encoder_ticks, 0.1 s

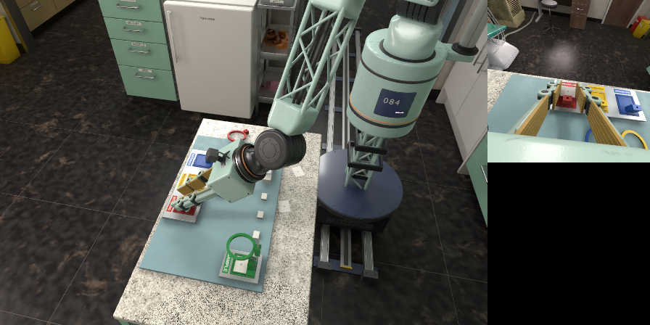R joints 27 56 96 93 -40 -41, 768 -620 65, 0 -73 -69, -100 -1 0, 40. Torso joints 190. Base. Camera 1276 -342 788, -67 -15 -73, -21 98 0
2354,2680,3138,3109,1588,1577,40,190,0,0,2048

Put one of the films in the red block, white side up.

2353,2685,3139,3102,1587,1587,37,190,0,0,2048
